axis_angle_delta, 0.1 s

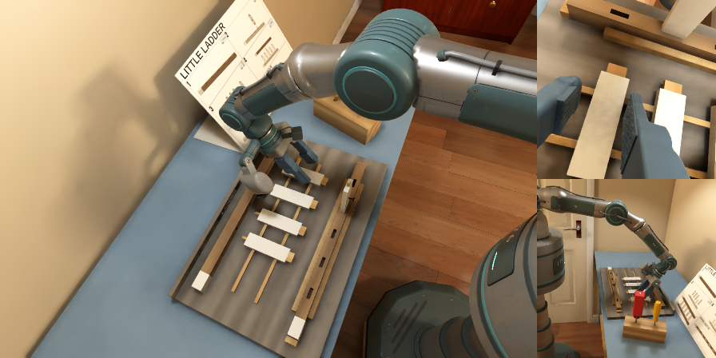R 591 36 58, -57 -16 -81, -28 96 0, 46. Base. Camera 301 381 800, 41 -32 -85, -75 -66 -11

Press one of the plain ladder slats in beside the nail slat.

position: 0.0 -0.1 -1.5; rotation: 0.04 -0.98 0.21 0.1
base: 0.0 0.0 0.0
